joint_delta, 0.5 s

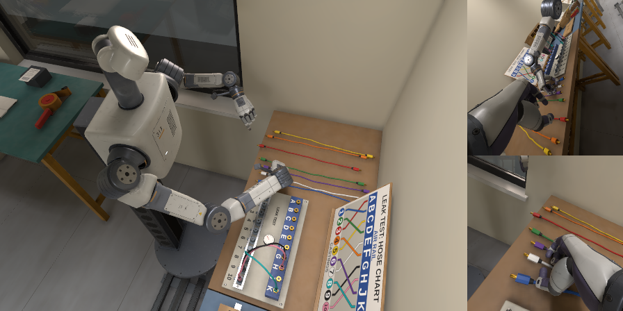R joints 43 -2 -63 55 75 -61 -38, 463 147 -10, -31 4 -95, 15 99 0, 13, tips 17 28 106, 17 67 107, 6 44 74, -10 41 66, -21 40 60. L joints -37 38 29 121 96 -63 -80, 339 326 119, 35 -19 -92, -38 87 -32, 10, tips 15 -29 124, 15 -65 125, 6 -44 74, -10 -41 66, -21 -39 60. Torso joints 847. Base. Camera 539 -604 1203, -18 56 -81, 98 19 -8

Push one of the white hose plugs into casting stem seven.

R488524458558498527546501t500499500i500499500m500500500r500500500l500500500 L501500500499500500500499t500500500i500500499m500500500l500500500 B500500500
